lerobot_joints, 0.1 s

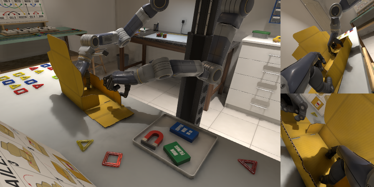R joints 45 47 -68 72 48 -56 -7, 598 -217 816, 0 1 -100, 93 38 0, 63, tips 14 5 124, 24 85 125, 7 82 124, -10 41 65, -21 39 58. L joints -11 22 -1 78 49 -54 -52, 553 -42 857, 25 -40 -88, -54 70 -47, 30, tips 16 -16 107, 16 -78 108, 6 -44 74, -10 -40 66, -22 -39 60. Torso joints 581. Base. Camera 961 498 1209, -65 -60 -47, -69 72 3
{"right_j1.pos": 45.3, "right_j2.pos": 47.1, "right_j3.pos": -68.0, "right_j4.pos": 71.9, "right_j5.pos": 47.5, "right_j6.pos": -56.0, "right_j7.pos": -6.7, "right_grip.pos": 66, "right_thumb_x.pos": 14.0, "right_thumb_y.pos": 5.1, "right_thumb_z.pos": 123.9, "right_index_x.pos": 24.2, "right_index_y.pos": 84.5, "right_index_z.pos": 125.0, "right_middle_x.pos": 6.6, "right_middle_y.pos": 81.9, "right_middle_z.pos": 124.2, "right_ring_x.pos": -10.0, "right_ring_y.pos": 40.7, "right_ring_z.pos": 65.1, "right_little_x.pos": -21.4, "right_little_y.pos": 39.5, "right_little_z.pos": 58.4, "left_j1.pos": -11.2, "left_j2.pos": 21.6, "left_j3.pos": -1.5, "left_j4.pos": 78.2, "left_j5.pos": 49.2, "left_j6.pos": -54.0, "left_j7.pos": -52.3, "left_grip.pos": 31, "left_thumb_x.pos": 15.9, "left_thumb_y.pos": -16.0, "left_thumb_z.pos": 106.8, "left_index_x.pos": 16.1, "left_index_y.pos": -77.6, "left_index_z.pos": 107.9, "left_middle_x.pos": 6.1, "left_middle_y.pos": -43.6, "left_middle_z.pos": 74.1, "left_ring_x.pos": -9.7, "left_ring_y.pos": -40.2, "left_ring_z.pos": 66.3, "left_little_x.pos": -21.5, "left_little_y.pos": -39.1, "left_little_z.pos": 59.7, "t1.pos": 581.3, "forward.pos": 0.0, "left.pos": 0.0, "turn_left.pos": 0.0}

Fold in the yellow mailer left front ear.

{"right_j1.pos": 44.5, "right_j2.pos": 46.5, "right_j3.pos": -68.6, "right_j4.pos": 69.6, "right_j5.pos": 47.3, "right_j6.pos": -55.3, "right_j7.pos": -7.3, "right_grip.pos": 63, "right_thumb_x.pos": 14.9, "right_thumb_y.pos": 9.4, "right_thumb_z.pos": 124.5, "right_index_x.pos": 23.9, "right_index_y.pos": 84.9, "right_index_z.pos": 125.4, "right_middle_x.pos": 6.5, "right_middle_y.pos": 85.0, "right_middle_z.pos": 125.5, "right_ring_x.pos": -10.0, "right_ring_y.pos": 40.7, "right_ring_z.pos": 65.3, "right_little_x.pos": -20.7, "right_little_y.pos": 39.5, "right_little_z.pos": 57.7, "left_j1.pos": -9.5, "left_j2.pos": 31.5, "left_j3.pos": -1.7, "left_j4.pos": 63.9, "left_j5.pos": 58.3, "left_j6.pos": -60.1, "left_j7.pos": -63.1, "left_grip.pos": 31, "left_thumb_x.pos": 16.1, "left_thumb_y.pos": -15.8, "left_thumb_z.pos": 106.9, "left_index_x.pos": 16.1, "left_index_y.pos": -77.7, "left_index_z.pos": 107.9, "left_middle_x.pos": 6.2, "left_middle_y.pos": -43.6, "left_middle_z.pos": 74.5, "left_ring_x.pos": -10.2, "left_ring_y.pos": -40.2, "left_ring_z.pos": 66.2, "left_little_x.pos": -20.8, "left_little_y.pos": -39.0, "left_little_z.pos": 59.6, "t1.pos": 580.2, "forward.pos": 0.0, "left.pos": 0.0, "turn_left.pos": 0.0}
